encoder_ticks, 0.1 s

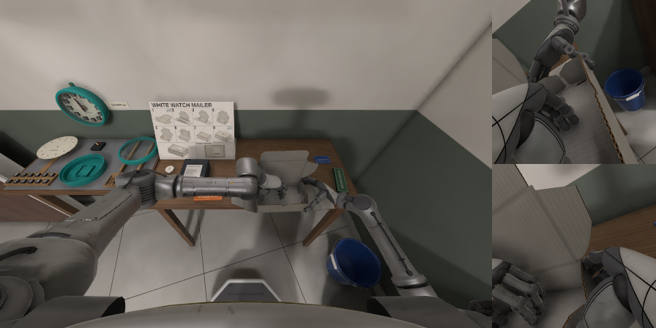R joints -5 33 -4 108 84 -49 16, 515 -246 835, -3 88 -47, 100 3 0, 104, tips 7 -21 128, 25 126 126, 7 126 126, -11 123 125. L joints 52 24 -78 103 47 -48 13, 507 -117 823, 0 -1 -100, -20 98 -1, 67, tips 12 -9 134, 25 -92 135, 6 -93 135, -12 -94 131. Torso joints 783. Base. Head 0 49. Camera 133 -2 1478, 66 0 -75, 0 -100 0
1991,2424,2005,3278,3003,1487,2229,104,7,-21,128,25,126,126,7,126,126,-11,123,125,2639,2324,1157,3218,2578,1499,2191,67,12,-9,134,25,-92,135,6,-93,135,-12,-94,131,783,0,0,2048,2048,2602

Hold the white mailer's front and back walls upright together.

1991,2424,2004,3277,3004,1486,2226,104,2,-6,132,26,117,129,6,122,127,-11,122,125,2659,2338,1174,3257,2592,1472,2210,50,13,-23,134,25,-84,135,6,-87,135,-12,-89,131,783,0,0,2048,2048,2602
